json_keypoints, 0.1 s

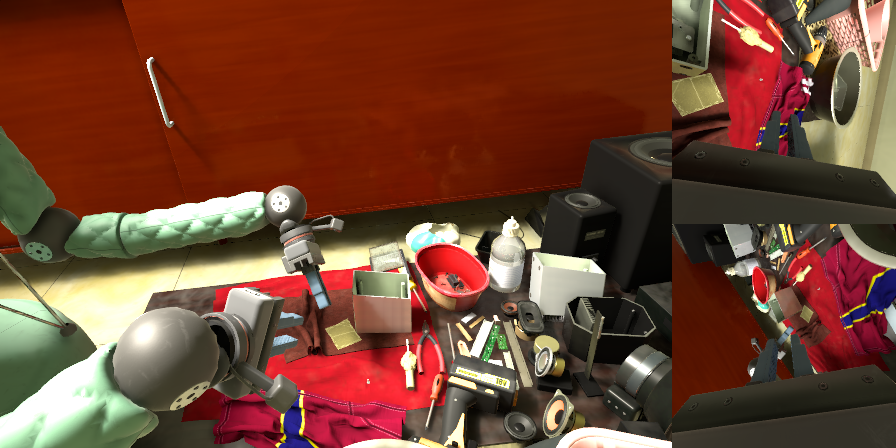R 675 -84 337, 41 68 -61, -37 -48 -79, 20. L 708 143 180, 28 -64 -71, -16 -77 62, 12. Camera 756 -497 749, -1 85 -52, 99 -6 -10
{"right": {"points": [625.9, -165.6, 409.9, 682.0, -73.9, 353.0, 667.2, -93.1, 321.4]}, "left": {"points": [674.9, 219.7, 266.1, 705.9, 130.7, 190.2, 711.1, 154.9, 170.5]}}

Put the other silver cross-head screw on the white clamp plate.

{"right": {"points": [655.8, -118.3, 390.7, 703.8, -41.2, 310.1, 686.4, -63.7, 286.7]}, "left": {"points": [654.2, 249.3, 267.0, 693.3, 147.4, 214.7, 696.5, 166.4, 189.6]}}
